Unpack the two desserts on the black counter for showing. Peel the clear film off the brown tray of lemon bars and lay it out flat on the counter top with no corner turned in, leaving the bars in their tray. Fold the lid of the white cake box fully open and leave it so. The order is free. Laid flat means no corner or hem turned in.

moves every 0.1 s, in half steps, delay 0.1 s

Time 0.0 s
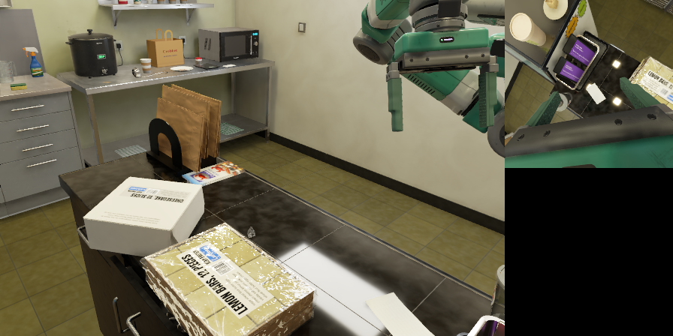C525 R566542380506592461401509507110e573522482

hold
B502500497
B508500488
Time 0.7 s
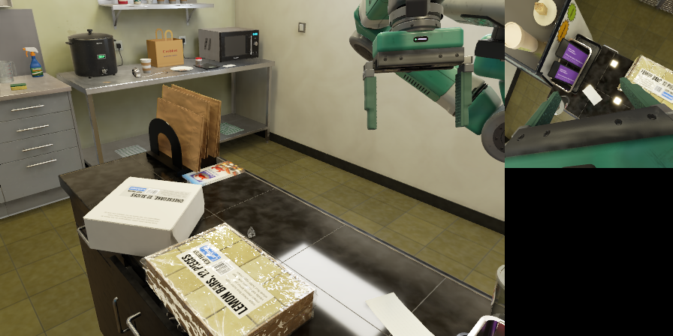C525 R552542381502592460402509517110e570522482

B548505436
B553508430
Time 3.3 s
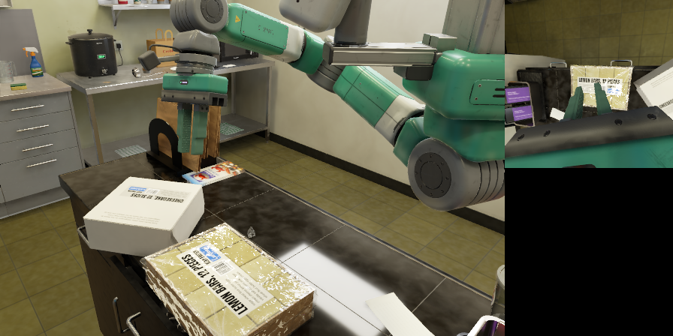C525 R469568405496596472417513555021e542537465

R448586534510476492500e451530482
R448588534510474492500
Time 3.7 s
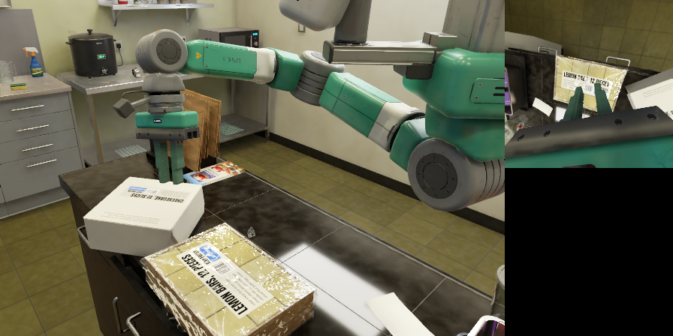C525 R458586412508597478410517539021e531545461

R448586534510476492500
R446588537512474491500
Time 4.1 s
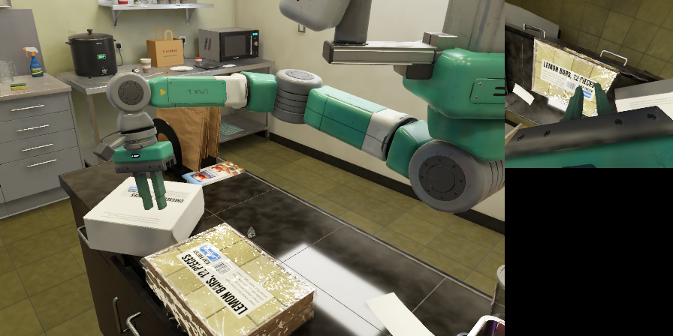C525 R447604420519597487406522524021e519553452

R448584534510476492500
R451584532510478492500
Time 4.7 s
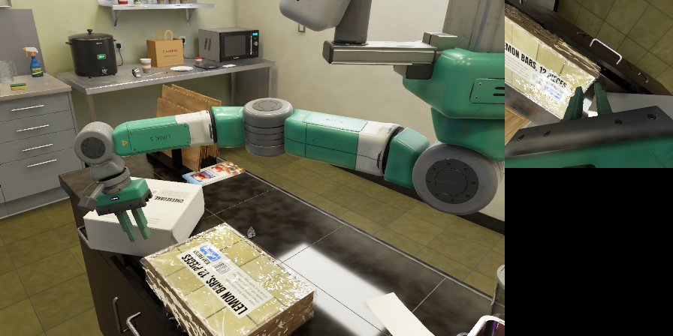C525 R437628427528596497404528509021e507564438

R502550500
R502540500
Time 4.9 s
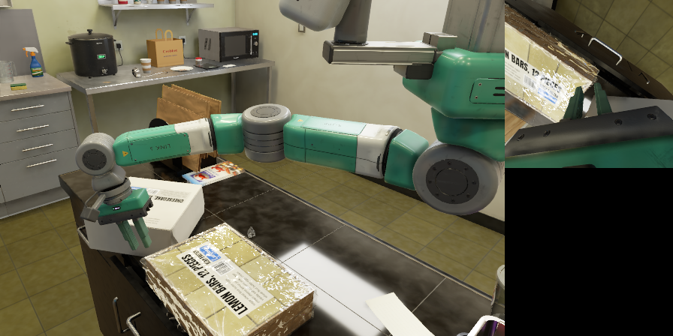C525 R438633427528596497404528509021e507567438

R502522500
hold
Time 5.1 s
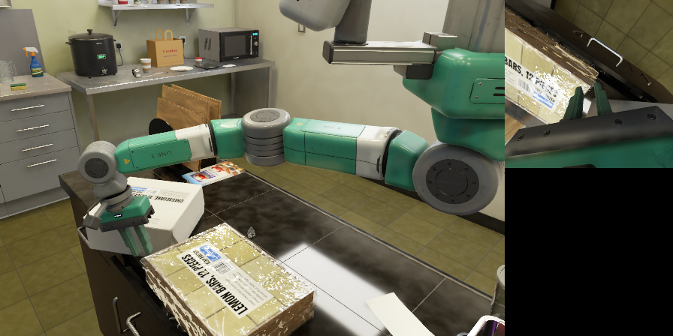C525 R438636427528596497404528509021e507568438

R500500500
hold
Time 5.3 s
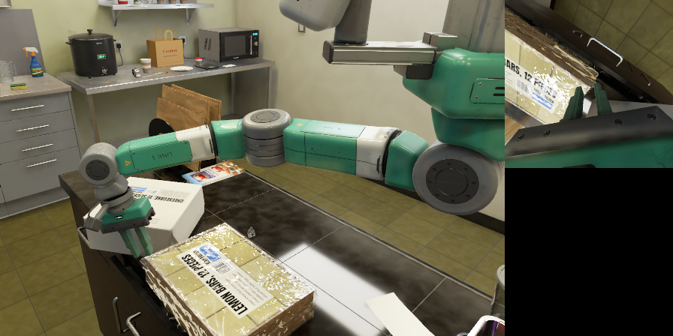C525 R438636427527596498404528509021e507568438

hold
R506510500
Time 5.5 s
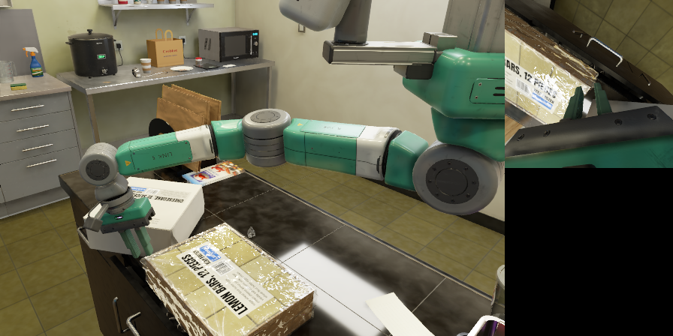C525 R438636427527596498404527509021e507568438

R510518500
R514518499
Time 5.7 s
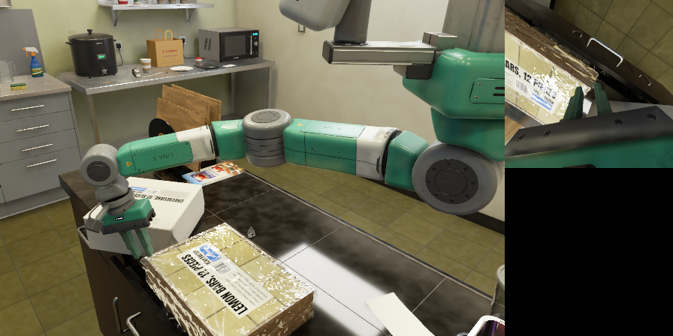C525 R439638427527596498404527509021e508569439

R514510499
R512504499
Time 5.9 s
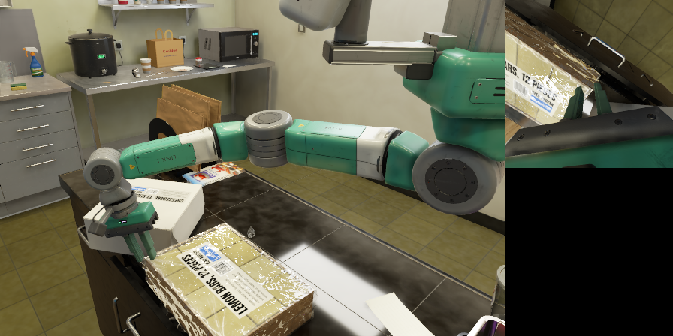C525 R440639427527596498404527509021e509569441

hold
R506498500500500498497
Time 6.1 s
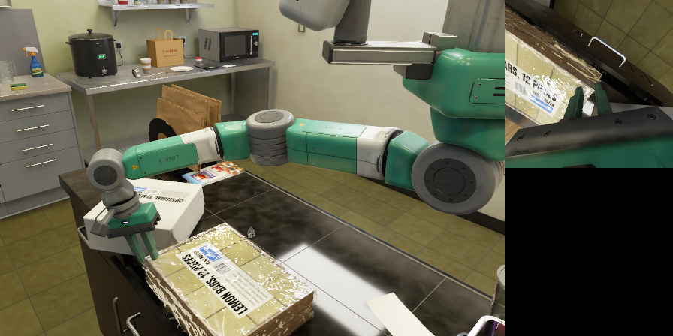C525 R441639427527596498404527509022e509569441

R506494500500500498496
R506492498
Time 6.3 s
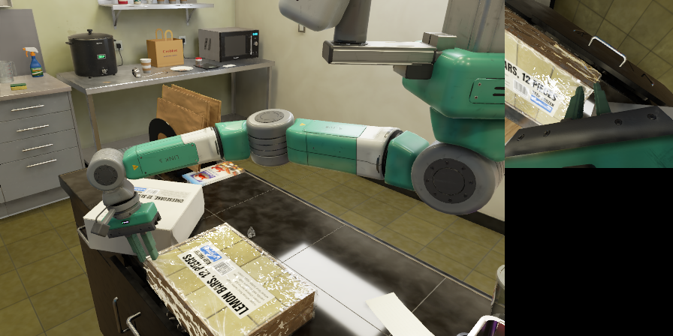C525 R441639427527596498404527509018e510569442

R504490498500500500497
R502490498
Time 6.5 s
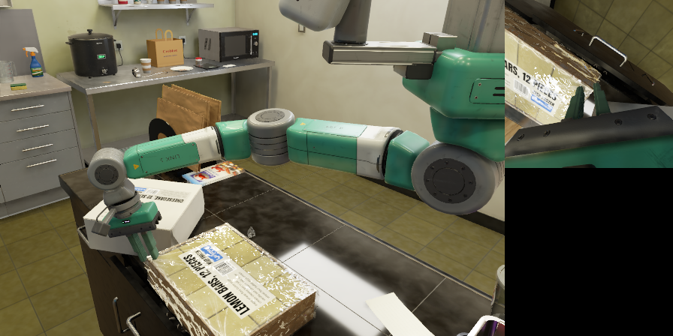C525 R441638426527596498404527509015e510569442

R498496500500500500497
R494500500
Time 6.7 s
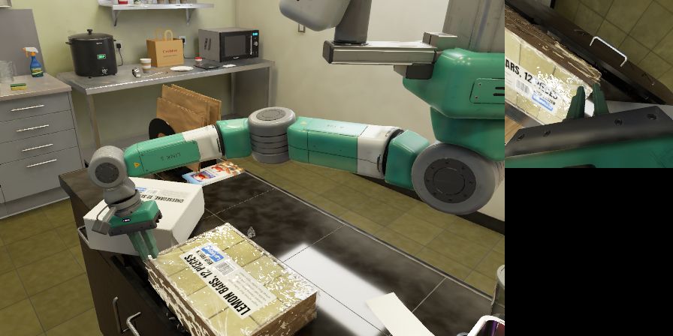C525 R441638427527596498404527509012e510568442

R494502500500500500497
hold
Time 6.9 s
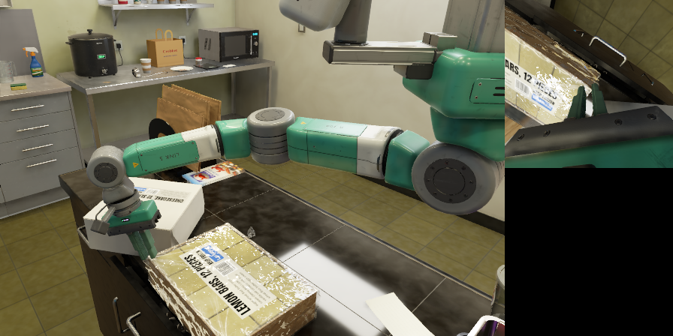C525 R441638427527596498404527509009e509569441

R496500500500500500497
R494500500
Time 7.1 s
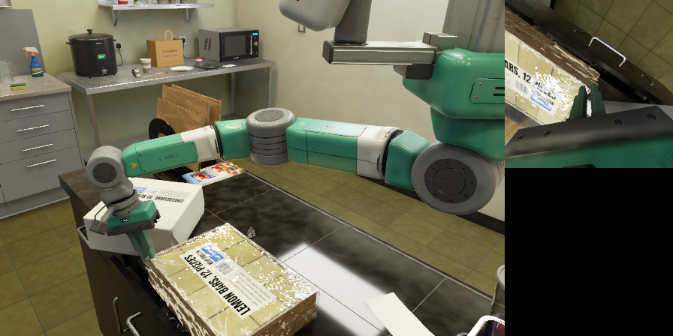C525 R440638427527596498404527509003e509569441

hold
hold
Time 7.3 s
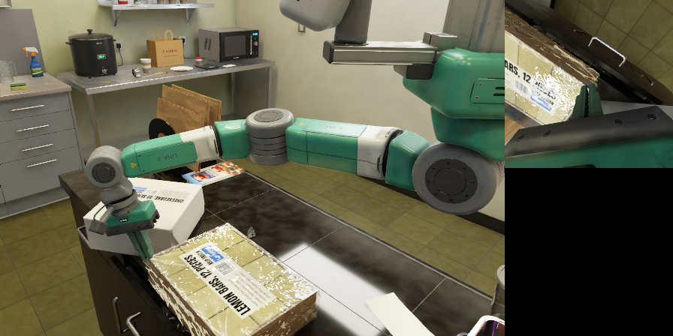C525 R440638427528596498404528509003e509569440

R496498500500500500497
R502492500
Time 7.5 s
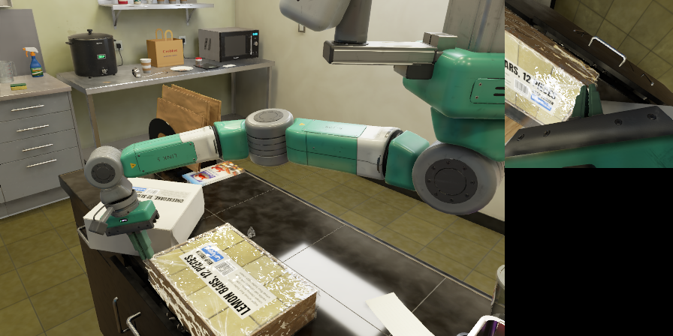C525 R440638427528596498405528509001e508569440

R504486500
R512478499
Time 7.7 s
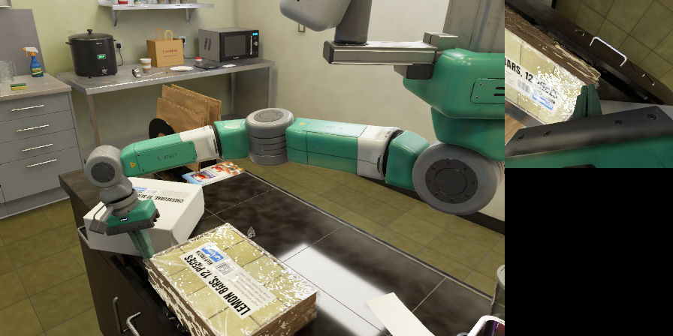C525 R441637427528596498405528509001e509568441

R518474499
R514480499
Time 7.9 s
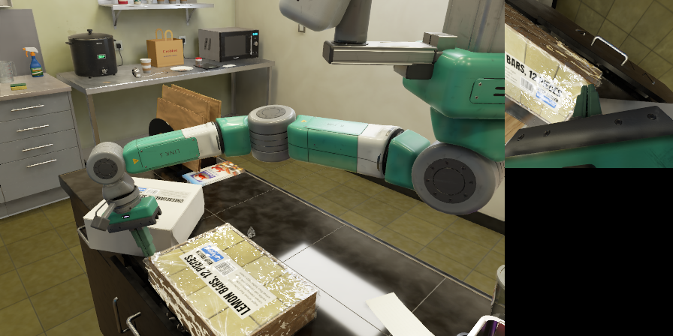C525 R443634426528596498404528509001e511566444

hold
hold
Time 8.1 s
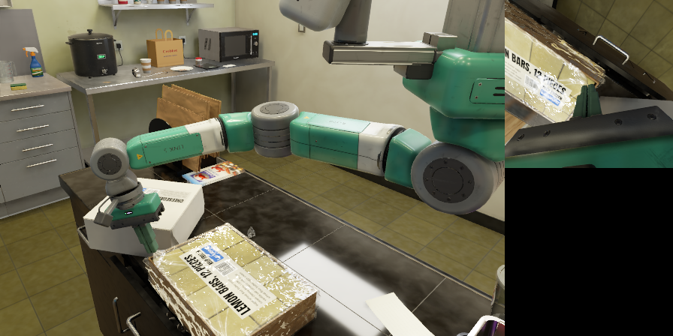C525 R444633426528596498404528509001e512566445

hold
R514482497500500502500
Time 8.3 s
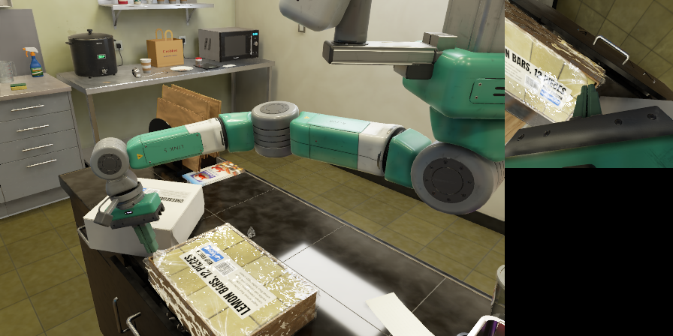C525 R444633426528596498404528509001e512566445

R528464495500500504500
R538450496500500506500
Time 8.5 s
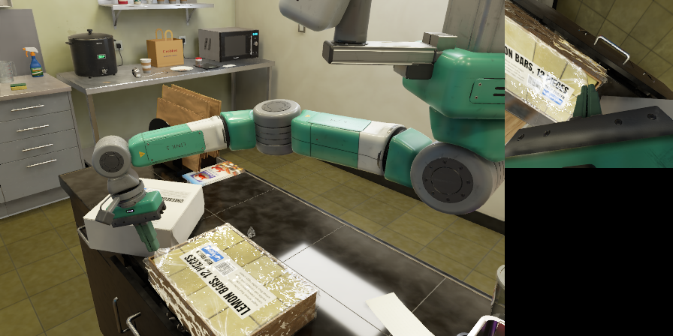C525 R446629426526597498404526509001e514564448

R544444492500500506500
R546438492500500506500
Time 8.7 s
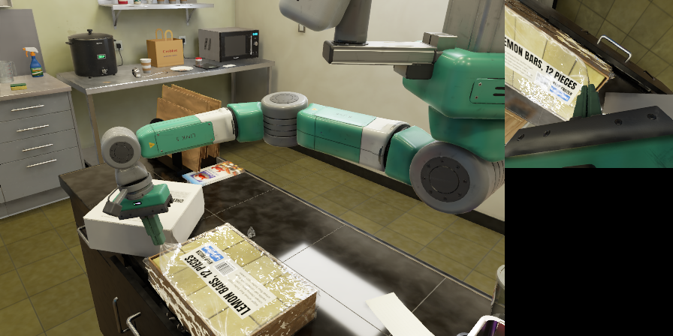C525 R451624425523597498403523509001e519560453

R546438490498500504500
R545430488498500506500
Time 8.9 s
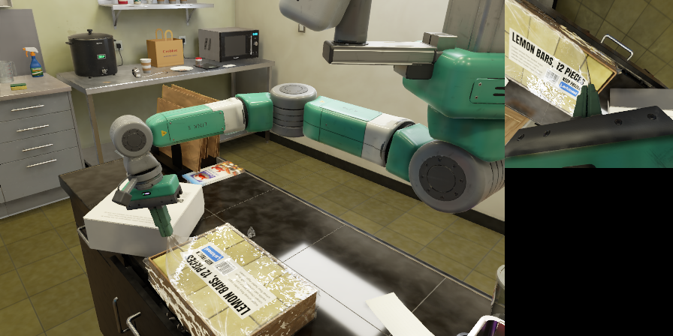C525 R455617424521598498403521509001e523556457

R549426486500500506500
R553418484500500508500
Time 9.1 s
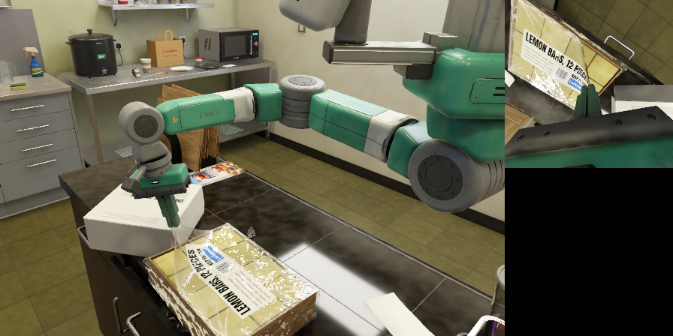C525 R461610423519598499402519509001e528552460

R555412479500500508500
R557408479500500508500
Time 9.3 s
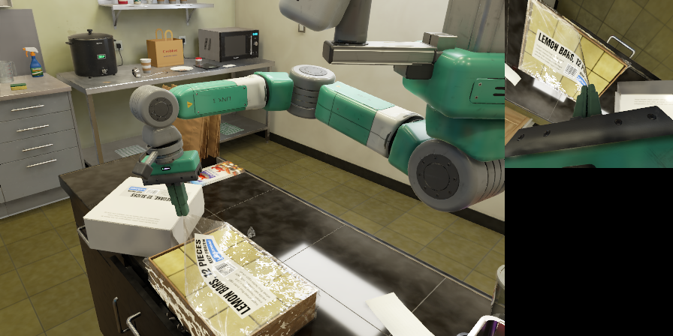C525 R466601421515599499402515509001e533547463

R559406479500500508500
R559408481498500508500
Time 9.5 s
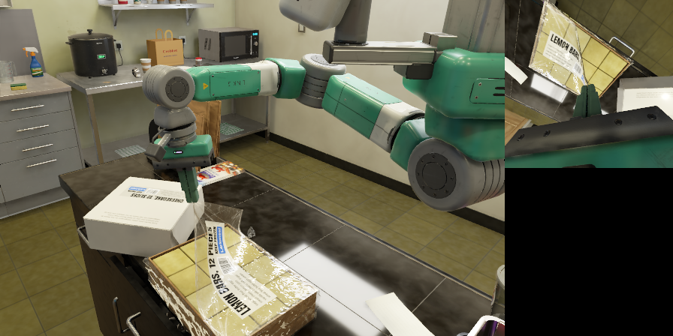C525 R472591419512599500401512509001e538541465

R557408481498500508500
R555406483500500508500
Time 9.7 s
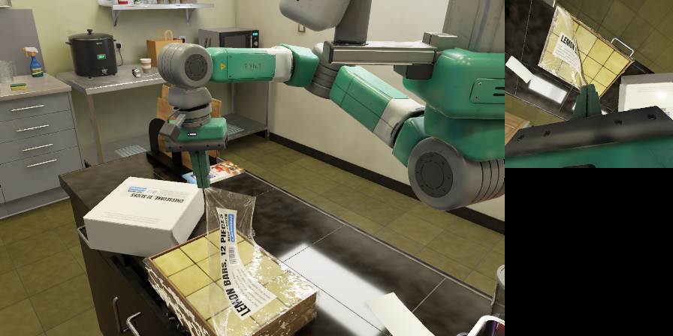C525 R478582417508600499401508509001e544537466

R553406484500500508500
R553406484500500508500
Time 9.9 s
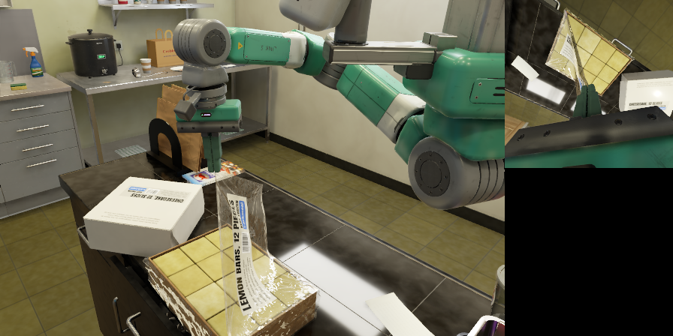C525 R484572415505600500401505509001e549532467

R553404486500500508500
R549406488500500508500
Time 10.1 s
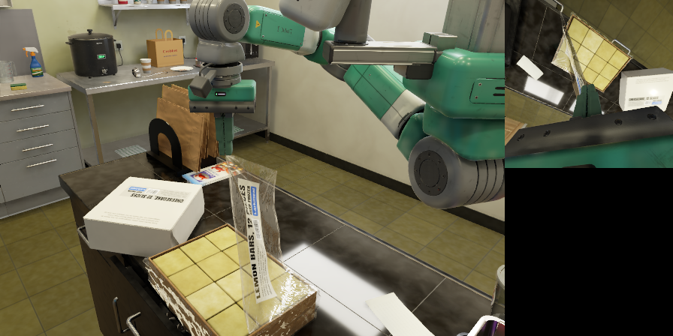C525 R490562414501600500400501509001e553527466

R545414488500500508500
R536432490
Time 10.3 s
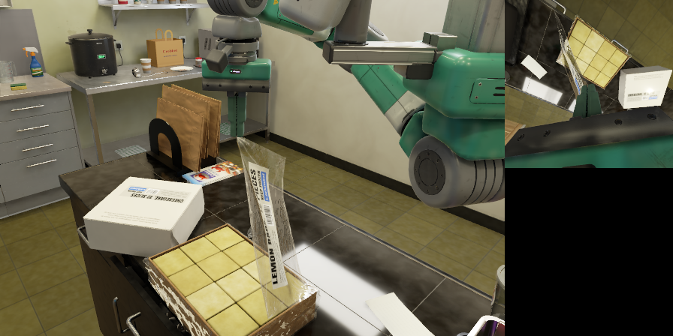C525 R494553412498600501400498509001e557523466

R524454493498500502500
R512476495
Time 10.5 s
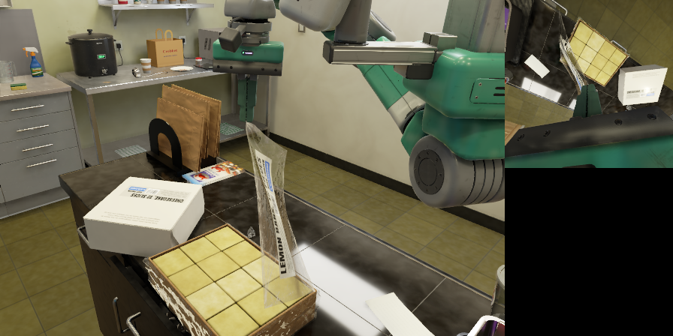C525 R497548412497600500400497509001e559521465

hold
R500498500500500500500
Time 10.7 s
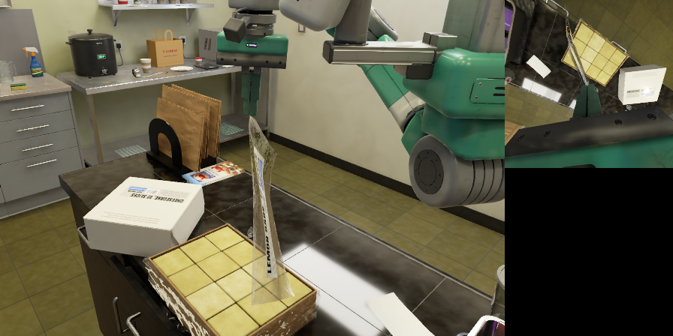C525 R498547411497600500400497509001e559520465

hold
R500500500
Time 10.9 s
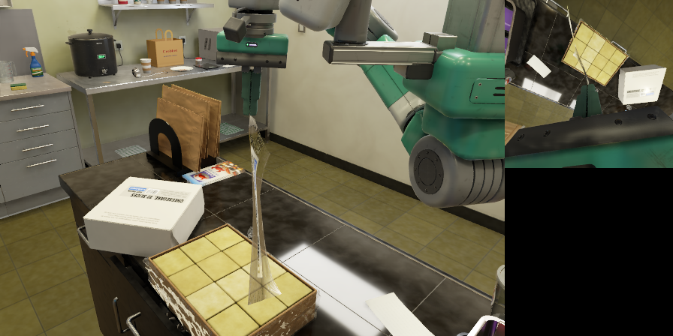C525 R498547411497600500400497509001e559520465

hold
hold
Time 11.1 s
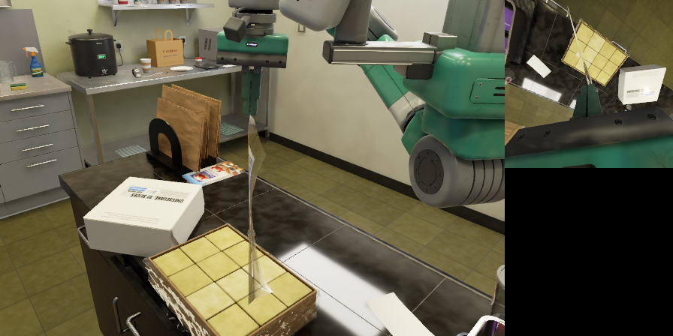C525 R498547411497600500400497509001e559520465

hold
hold
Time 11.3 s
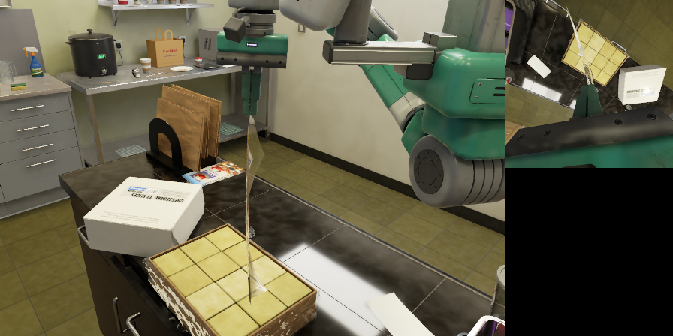C525 R498547411497600500400497509001e559520465

R500492500e502492500
R500476500e502476500
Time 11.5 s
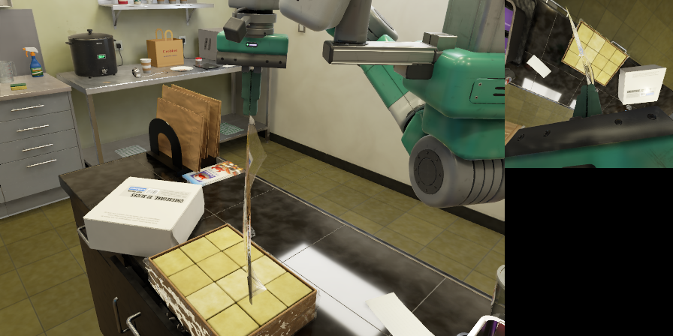C525 R498547411497600500400497509001e559520465

R500458500e502460500
R500448500e500452498
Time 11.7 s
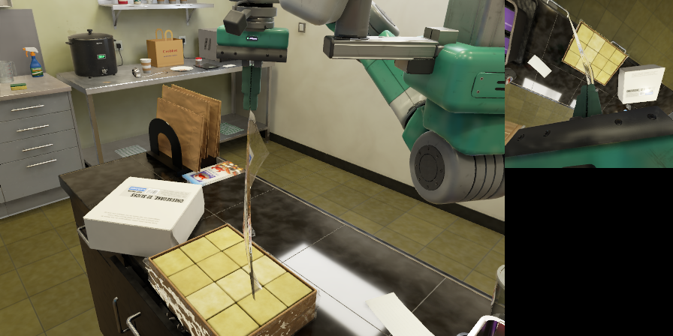C525 R498542411497600500400497509001e559516465

R500448500e500452498
R500452500e500456500
